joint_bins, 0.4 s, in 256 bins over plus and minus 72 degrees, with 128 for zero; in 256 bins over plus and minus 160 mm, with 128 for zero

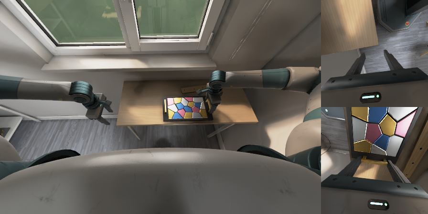R joints 76 54 -108 120 -118 83 -18, 471 -348 53, 1 -24 -97, 100 1 0, 99. L joints 90 62 -124 137 -116 67 -12, 381 310 89, 0 0 -100, -100 4 0, 72. Torso joints 794. Base. Camera 119 -1 700, 47 -1 -88, -2 -100 0

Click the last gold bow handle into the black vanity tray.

127 128 128 127 127 127 128 177 128 128 128 128 128 128 128 143 128 128 128 128
